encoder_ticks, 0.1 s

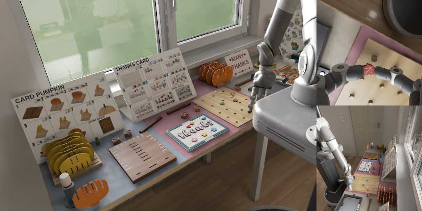R joints 42 46 10 114 -23 26 -145, 449 -253 25, -2 4 -100, -47 88 4, 17, tips 0 -22 158, 30 108 170, 0 18 160, -30 106 171. Torso joints 782. Base. Camera -277 681 701, 78 -37 -51, -48 -87 -10
2527,2576,2159,3350,1789,2347,396,17,0,-22,158,30,108,170,0,18,160,-30,106,171,782,0,0,2048

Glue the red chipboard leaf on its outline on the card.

2509,2521,2174,3394,1788,2361,407,2,0,-20,157,30,112,167,0,14,159,-30,103,172,782,0,0,2048
